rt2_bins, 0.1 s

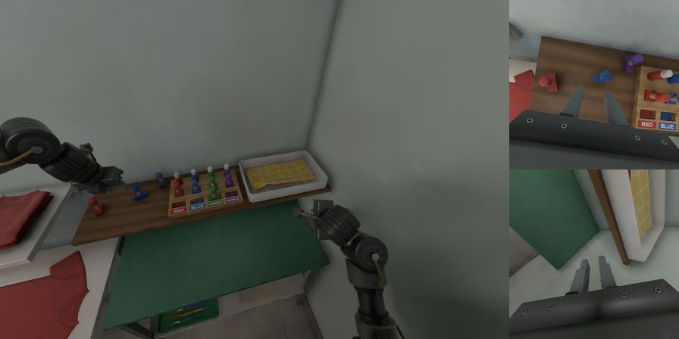R 534 -205 1084, 67 -4 -74, 74 -3 67, 18. L 585 463 1166, 44 8 -89, 18 -98 0, 38. Base. Head 0 41. Camera 134 0 1645, 75 0 -66, 0 -100 0

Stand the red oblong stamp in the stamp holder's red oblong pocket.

0 128 128 128 128 128 128 212 127 138 128 128 128 136 168 128 128 128 128 128
